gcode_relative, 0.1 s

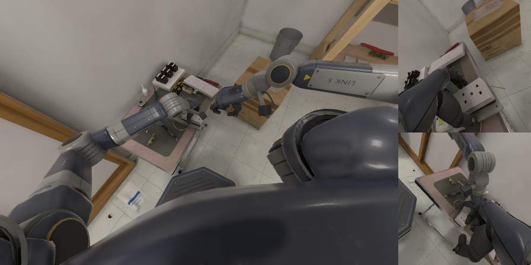R 340 -203 643, 0 0 -100, 50 87 0, 12, tips 18 28 106, 17 66 108, 6 43 74, -10 41 66, -21 39 59. L 456 -105 512, -1 0 -100, -75 66 1, 68, tips 15 -5 124, 24 -88 125, 7 -88 125, -10 -40 63, -21 -39 58. Camera 91 -20 1083, 42 -13 -90, -31 -95 0

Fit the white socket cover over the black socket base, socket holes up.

T1 G91 G1 X0.0 Y0.0 Z0.0 A0.0 B0.0 C0.0 S12.1
T2 G91 G1 X0.0 Y0.0 Z0.0 A0.0 B0.0 C0.0 S68.1
T2 M100 (ring) 0.0 -0.2 1.0
